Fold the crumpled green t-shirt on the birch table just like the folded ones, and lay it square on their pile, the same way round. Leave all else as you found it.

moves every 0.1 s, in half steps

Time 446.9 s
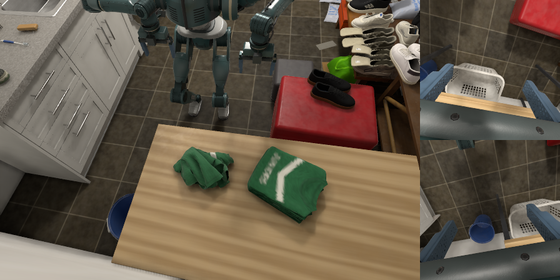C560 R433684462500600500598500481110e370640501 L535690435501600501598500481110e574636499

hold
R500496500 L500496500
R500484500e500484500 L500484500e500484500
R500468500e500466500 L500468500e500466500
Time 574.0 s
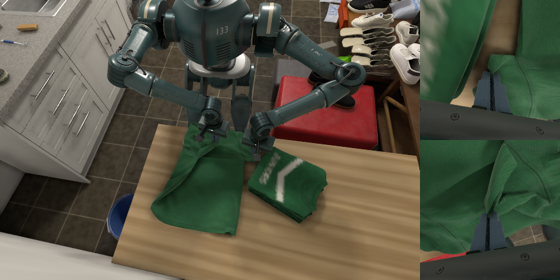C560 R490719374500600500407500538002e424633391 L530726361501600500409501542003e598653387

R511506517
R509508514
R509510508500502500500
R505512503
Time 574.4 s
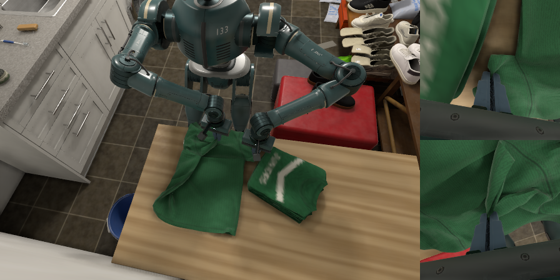C560 R492721376500600499408500539002e426633390 L530726361501600500409501542003e598653387

R504512503500504500500
R504514503500506500500
R504514501
R502512500500504500500
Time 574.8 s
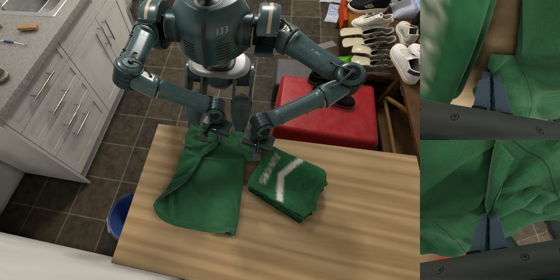C560 R493724376500600500409500541002e427635390 L530726361501600500409501542003e598653387

hold
R500502500
hold
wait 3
R504500501500500500510
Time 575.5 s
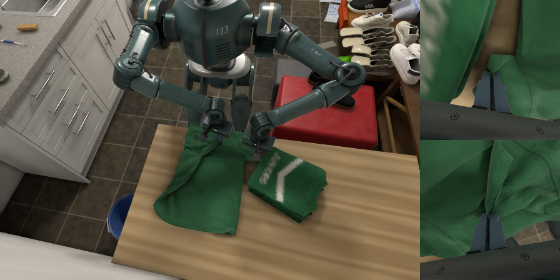C560 R493725376500600499409500542002e428635390 L530726361501600500409501542003e598653387

R506500499500500500514
R506502499
R506502499500500500508
R506502499
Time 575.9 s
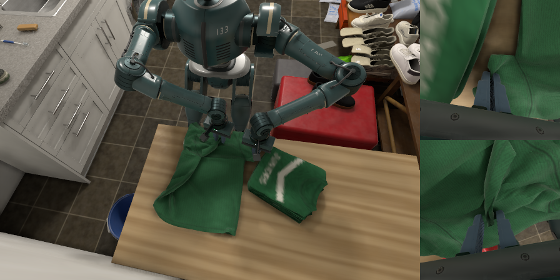C560 R494725376500600499409500542024e429636390 L530726361501600500409501542003e598653387

R506500499
R504492499
R504482499500500500504
R502478498
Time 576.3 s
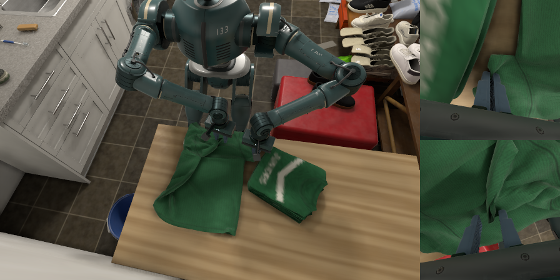C560 R495723376500600499409500542028e429635390 L530726361501600500409501542003e598653387

R500476498
R489466492
R479456485
R471450482
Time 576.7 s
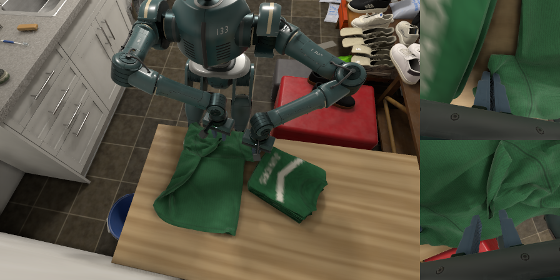C560 R493716374500600499409500543028e426631391 L530726361500600500409501542003e598653387

R470452479502498500503
R453462470502496498500
R437470460504494499500
R429474457504492499500
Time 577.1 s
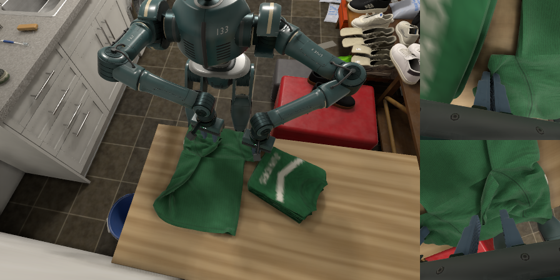C560 R483707368501600501408500540031e416628393 L530726361500600500409501542003e598653387

R432476455504492499500
R430476455504492499500
R429476457504492499500
R429476457504492499500
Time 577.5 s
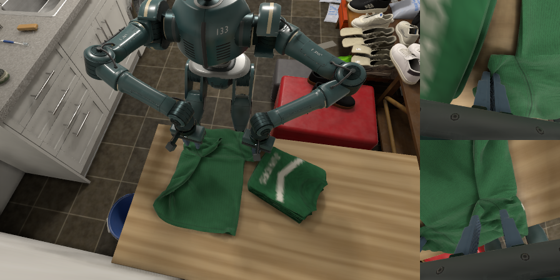C560 R467701358502600505406500534031e406628396 L530726361500600500409501542003e598653387

R430476455506492499503
R430476455506492499500
R429476457504492499500
R431476457504492499500
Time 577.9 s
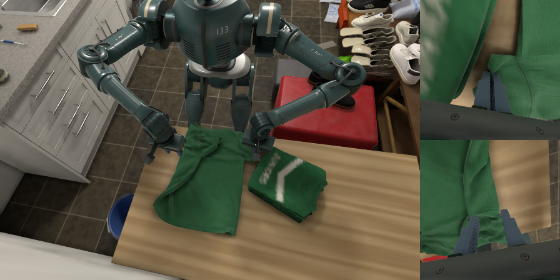C560 R451696349503600509404500528034e400630399 L530726361500600500409501542003e598653387

R430474455504490499500
R430476455504490499500
R431476457504492499500
R431476457504492501500
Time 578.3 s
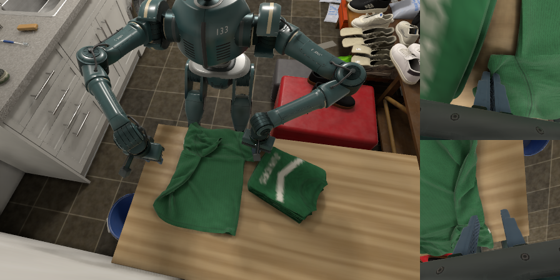C560 R435690339503599513402500522034e400631398 L530726361501600500409501542003e598653387

R435478458504492501500
R460486475
hold
hold
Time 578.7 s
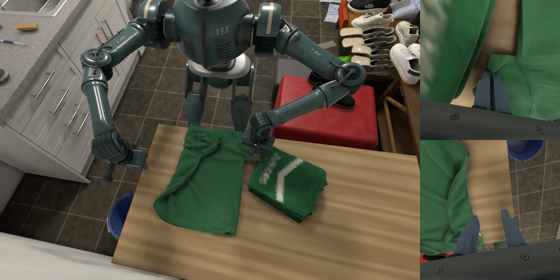C560 R426687334503599516402500518034e403632397 L530726361501600500409501542003e598653387

R500500498
hold
hold
L498484502501498496500
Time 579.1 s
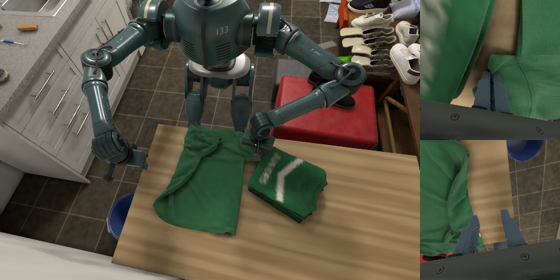C560 R426687334503599515402500518034e403632397 L530726361501600500409501542003e598653387

L496468501499496494500e490478490
L493462503497494493500e488476489
L491462504498494491500
L487462503500494492500
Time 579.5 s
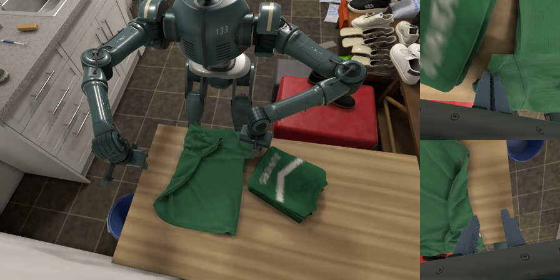C560 R426687334503599515402500518034e403632397 L529719361505600499408505538003e596649385

L483464503500494492500
L479466504498494491500
L476466505498494491500
L474468505498494491500
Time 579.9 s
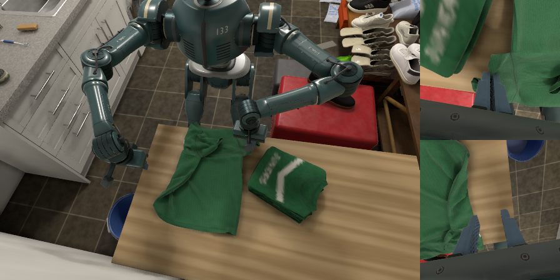C560 R426687334503599515402500518034e403632397 L524710362512599498407513534003e590645381

L473470505498494491500
L470474506498494491500
L468476508498492491500
L466478507498492491500
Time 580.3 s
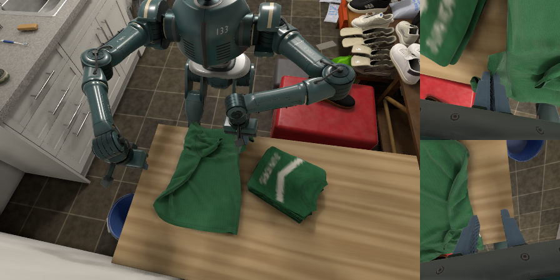C560 R426687334503599515402500518034e403632397 L518704363519598496406519528003e582642376

L466480507498494491500
L463482509498494491500
L462486508497494493500
L460490508497494493500
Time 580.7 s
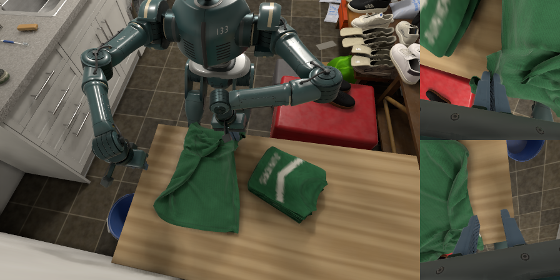C560 R426687334503599515402500518034e403632397 L510700365525597496406526523003e571639371

L462492508496494491500
L462494508496494491500e443484488
L459498510497494493500e442476492
L459502510497494493500e440474496
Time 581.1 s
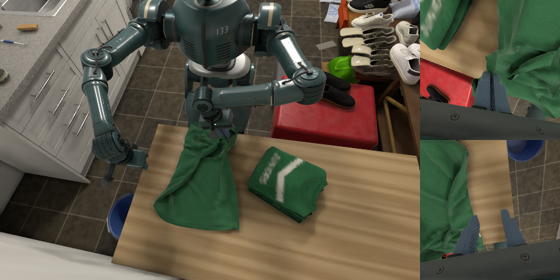C560 R426687334503599515402500518034e403632397 L501699367532595494407532518003e558636369

L462506508496494491500e442484496
L464508507496494491500e444496497
L464510507497494493500
L466516507495494493500
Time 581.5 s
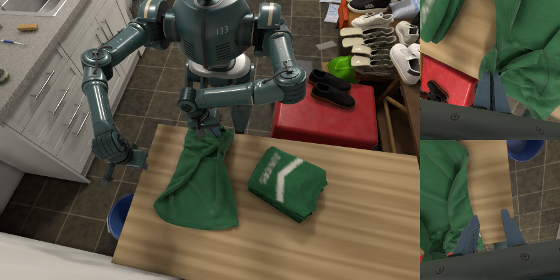C560 R426687334503599515402500518034e403632397 L493701369538592493409538513003e546634368

L468518508495494493500e446496503
L470520506495494493500e445488507
L470522506495494493500e447496508
L474526505496494491500
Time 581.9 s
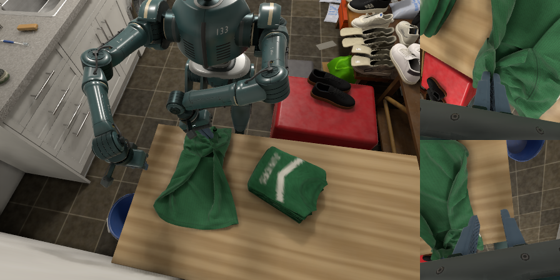C560 R426687334503599515402500518034e403632397 L486705370544590492411544507003e534633369

L476528505496494491500
L481530504495496493500
L483532505495496493500
L485534503495494493500
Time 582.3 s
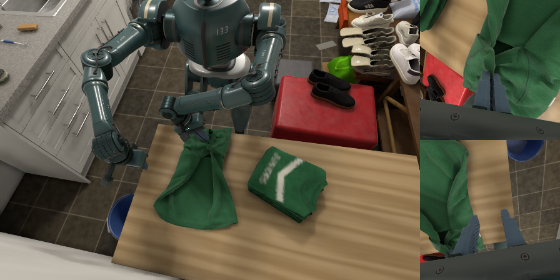C560 R426687334503599515402500518034e403632397 L481712371550586490413550502003e525638371

L489534502495494493500
L494536501496494491500
L496534501495494493500
L498520502
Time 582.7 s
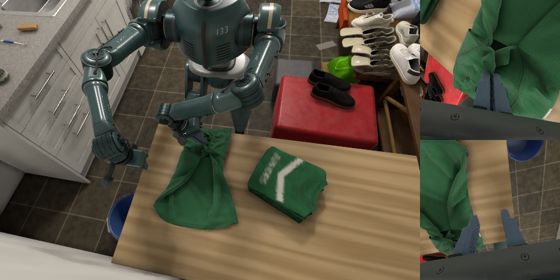C560 R426687334503599515402500518034e403632397 L480719371555583490417555496003e518643372

hold
L500500500
L500500500500500498500
hold
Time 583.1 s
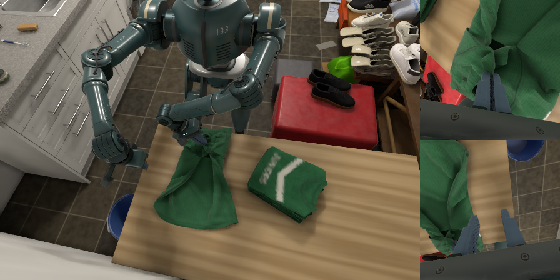C560 R426687334503599515402500518034e403632397 L479720371555583490417555496003e518644372

L500500500
hold
L496496501
L493492503
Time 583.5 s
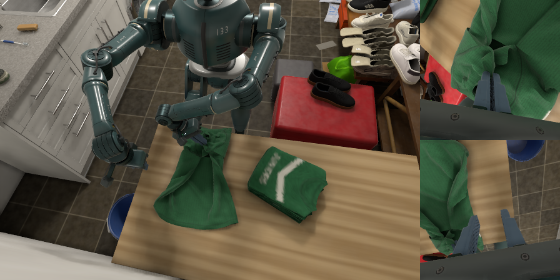C560 R426687334503599515402500518034e403632397 L479720372556582490417556496003e517644372

L491488504
L489488504
L489488504
L491488504498500500500
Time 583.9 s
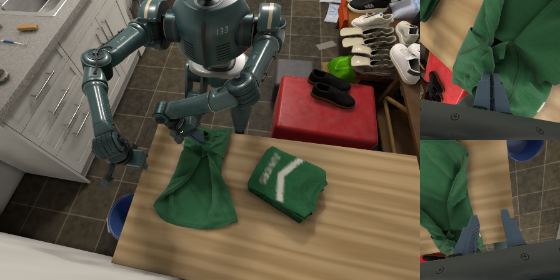C560 R426687334503599515402500518034e403632397 L477717373556582490417556495003e516643373

L491494504
L491504504
L493512503
L493512503
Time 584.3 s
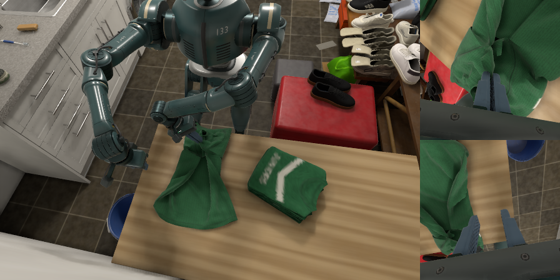C560 R426687334503599515402500518034e403632397 L475718373556582489417556495003e514643374

L491512502
L491512502
L491512502
L491510502
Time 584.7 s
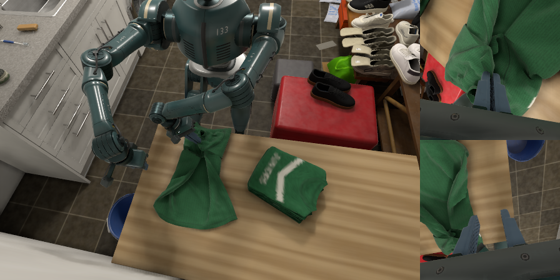C560 R426687334503599515402500518034e403632397 L473721374556582489417556495003e512645375

L495506503
hold
L500502500
hold
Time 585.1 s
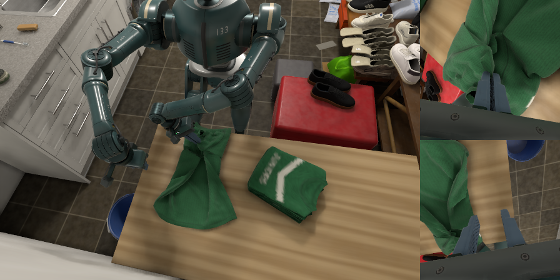C560 R426687334503599515402500518034e403632397 L473721374556582489417556495003e511646375

hold
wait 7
L503500496
L507502495
L509504494502500500500
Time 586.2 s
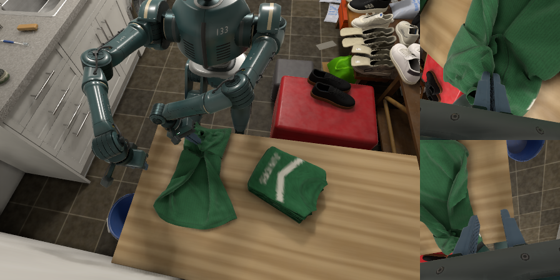C560 R426687334503599515402500518034e403632397 L474722373556582489417555495003e512646375

L507504493
L507502493
L507502493500498502510
L503502496500498502505
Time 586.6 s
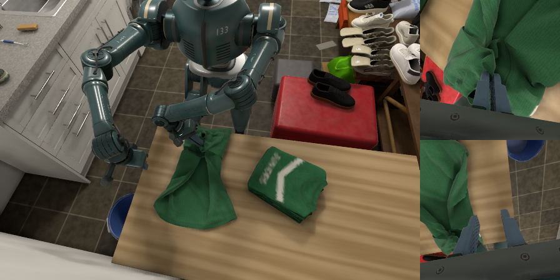C560 R426687334503599515402500518034e403632397 L475722372555583490416555495009e514646374

L498500500500500500509
L494500501
L494500501500500500507
L496498501
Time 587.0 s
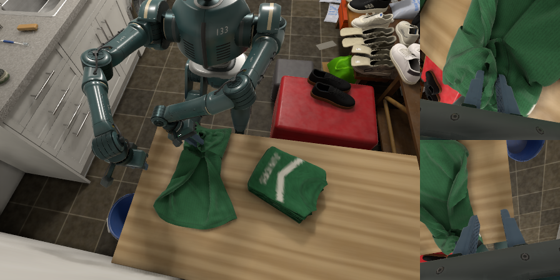C560 R426687334503599515402500518034e403632397 L474722372555583490416555495020e513646374

L493496503
L489490502
L485484503
L483482503
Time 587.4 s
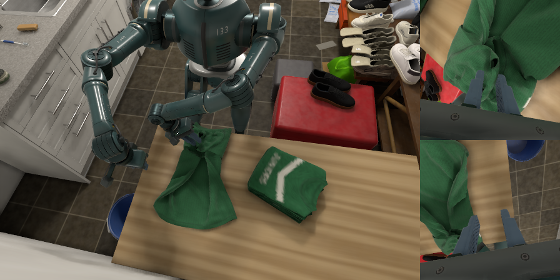C560 R426687334503599515402500518034e403632397 L471720373555583490416555495020e511645375

L483480503500500500504
L483480503
L485478501500500500503
L498472491
